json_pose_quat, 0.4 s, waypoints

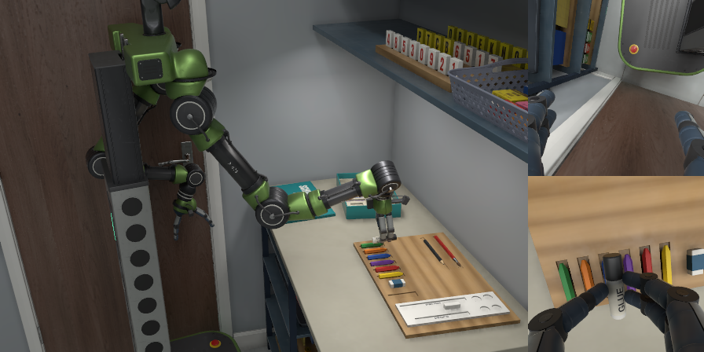R 613 -387 947, 6 -11 -99, -27 -96 8, 14, tips 0 -16 145, 12 15 146, -12 15 147. L 128 221 768, 21 0 -98, -98 0 -21, 126, tips 0 75 145, 12 -74 147, -12 -74 147. Base. Camera -239 -1712 1857, 30 86 -41, 94 -35 -4
{"right": {"position": [0.613, -0.387, 0.947], "rotation": [0.048, 0.989, -0.137, 0.038], "gripper": 0.014, "thumb": [0.000, -0.016, 0.145], "index": [0.012, 0.015, 0.146], "middle": [-0.012, 0.015, 0.147]}, "left": {"position": [0.128, 0.221, 0.768], "rotation": [0.075, -0.703, 0.703, -0.074], "gripper": 0.126, "thumb": [0.000, 0.075, 0.145], "index": [0.012, -0.074, 0.147], "middle": [-0.012, -0.074, 0.147]}, "base": [0.000, 0.000, 0.000]}

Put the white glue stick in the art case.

{"right": {"position": [0.657, -0.216, 0.947], "rotation": [0.077, 0.985, -0.155, -0.009], "gripper": 0.000, "thumb": [0.000, -0.008, 0.142], "index": [0.012, 0.010, 0.144], "middle": [-0.012, 0.008, 0.145]}, "left": {"rotation": [0.075, -0.703, 0.703, -0.075]}}
